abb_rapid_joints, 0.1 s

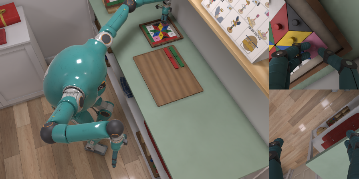R joints 37 124 8 91 -56 104 106, 407 -452 247, 0 0 -100, 0 100 0, 126, tips 0 -75 146, 12 74 147, -12 74 147. L joints 82 103 -71 47 -68 86 47, 404 733 43, 0 -1 -100, 14 99 -1, 14, tips 0 16 145, 12 -15 146, -12 -15 146. Torso joints 373. Base. Camera 620 -884 1443, -16 54 -82, 96 26 -1
T_ROB_R: MoveAbsJ [36.9,124.4,7.7,91.4,-56.3,103.7,105.8], vmax, fine, tool0;
T_ROB_R: g_MoveTo 126.1;
T_ROB_R: Set_thumb [0.0,-74.9,145.6];
T_ROB_R: Set_index [11.5,73.6,146.7];
T_ROB_R: Set_middle [-11.5,73.6,146.7];
T_ROB_L: MoveAbsJ [82.2,103.4,-71.1,46.6,-67.6,86.3,47.2], vmax, fine, tool0;
T_ROB_L: g_MoveTo 14.2;
T_ROB_L: Set_thumb [0.0,16.1,145.3];
T_ROB_L: Set_index [11.5,-15.4,146.4];
T_ROB_L: Set_middle [-11.5,-15.2,146.4];
Set_torso [372.6];
Set_base [0.0,0.0,0.0];

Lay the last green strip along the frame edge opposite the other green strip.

T_ROB_L: MoveAbsJ [84.7,104.1,-69.5,47.8,-70.2,89.2,49.1], vmax, fine, tool0;
T_ROB_L: Set_thumb [0.0,15.6,145.3];
T_ROB_L: Set_index [11.5,-14.8,146.4];
T_ROB_L: Set_middle [-11.5,-14.6,146.5];
